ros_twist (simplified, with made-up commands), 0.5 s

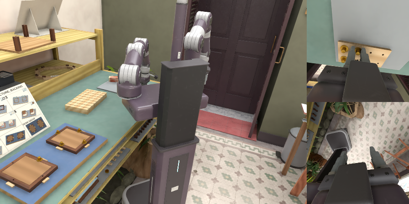R 224 -403 172, 0 -1 -100, -1 -100 1, 71. L 481 -93 36, -1 0 -100, 65 -76 -1, 19. Base. Camera -978 587 786, 79 -41 -46, -44 -90 6

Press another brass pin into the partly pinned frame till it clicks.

right_twist: {linear: {x: 0.000, y: 0.000, z: 0.000}, angular: {x: 0.00, y: 0.00, z: 0.00}}
right_gripper: {position: 0.071}
left_twist: {linear: {x: -0.001, y: 0.000, z: -0.001}, angular: {x: 0.00, y: 0.00, z: 0.00}}
left_gripper: {position: 0.000}
cmd_vel: {linear: {x: 0.000, y: 0.000}, angular: {z: 0.000}}
